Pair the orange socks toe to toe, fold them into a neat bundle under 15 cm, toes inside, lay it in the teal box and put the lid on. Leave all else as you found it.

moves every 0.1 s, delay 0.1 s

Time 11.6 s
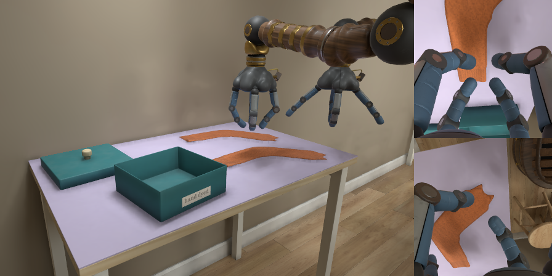C518 R609559498499600499469499405048t500465678i644500659m500532677r356500659e711470516 L540559487500600500599500489030t500528676i522500675m500478675r478500675e594492397

Li509500504m500491504r491500504
hold
hold
B505502499
B512506496
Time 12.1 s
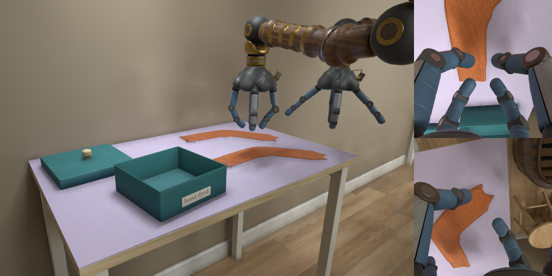C518 R609559498499600499469499405052t500464679i645500658m500535679r355500658e711470516 L540559487500600500599500489042t500531679i530500679m500470679r470500679e594492397

B520510494
B527514492
B533517491
B538519489
R500499498 B541521488
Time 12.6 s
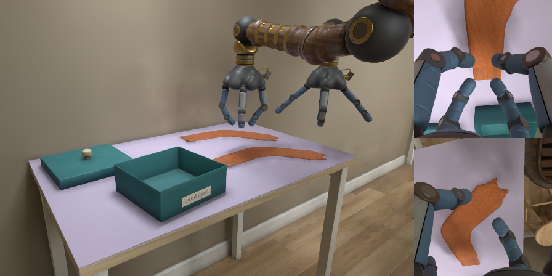C518 R600559506499600499467499406052t500464679i645500658m500535679r355500658e702470520 L531559496500600500599500486042t500531679i530500679m500470679r470500679e582492405

B543522487
B544522487
B544521487
B541520488
B538519489
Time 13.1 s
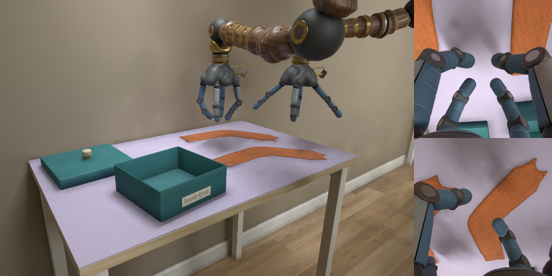C518 R582559521499600500462499407052t500464679i645500658m500535679r355500658e685470531 L512559515500600500598500482042t500531679i530500679m500470679r470500679e560492421

B533516491
B527513492
B520510494
B512507496
hold
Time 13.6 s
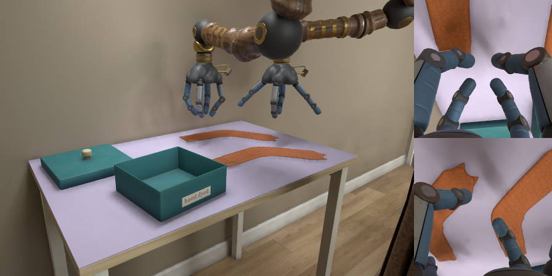C518 R570559533500600499459499409052t500464679i645500658m500535679r355500658e673470539 L500559529500600500598500478042t500531679i530500679m500470679r470500679e544493434

hold
hold
hold
hold
hold
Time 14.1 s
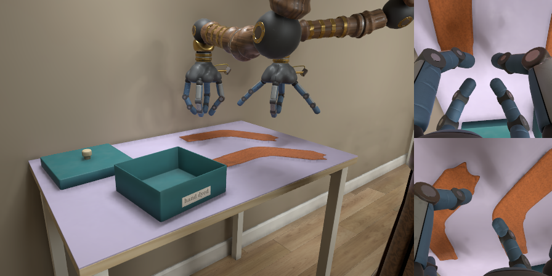C518 R570559533499600500459499409052t500464679i645500658m500535679r355500658e672470539 L500559529500600500598500478042t500531679i530500679m500470679r470500679e543492434

hold
hold
hold
hold
R498504505 L496504503
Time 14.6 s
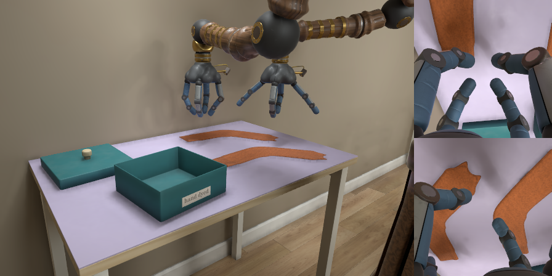C518 R569559534499600500459499409052t500464679i645500658m500535679r355500658e672470540 L499559530500600500598500478042t500531679i530500679m500470679r470500679e543492435

R494509512 L490509509
R490514518 L484514514
R489519521 L481519516
R489523521501499500500 L482523516
R491526518 L484525514
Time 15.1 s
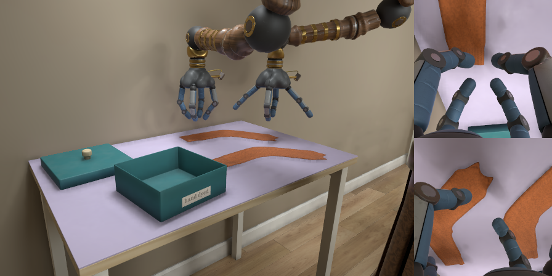C518 R565566541500600499459499409052t500464679i645500658m500536679r355500658e667469540 L493566535500600499598500478042t500531679i530500679m500470679r470500679e538488441

R495527512 L489526509
R498525506 L495525504
R499520502 L499520500
R500513500 L500513499
R501506499 L501506499
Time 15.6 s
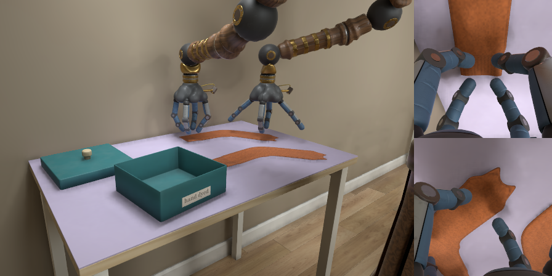C518 R562580548500600500460500408052t500464679i645500658m500536679r355500658e659471537 L488580540500600499598500478042t500531679i530500679m500470679r470500679e533482450

hold
hold
hold
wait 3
R501499498
hold
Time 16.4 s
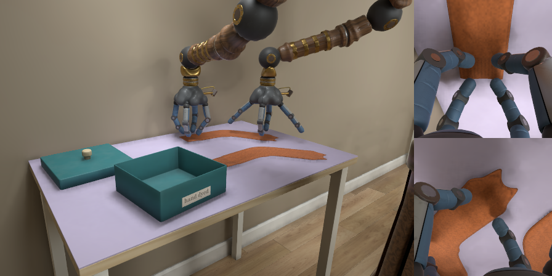C518 R562581548500600500460500408052t500464679i645500658m500536679r355500658e659472536 L488581540500600500598500478042t500531679i530500679m500470679r470500679e533482450

hold
hold
R500500500 L501500499
R500502500 L501503499
R500504500500501499500 L500504500
R500505500 L500504500
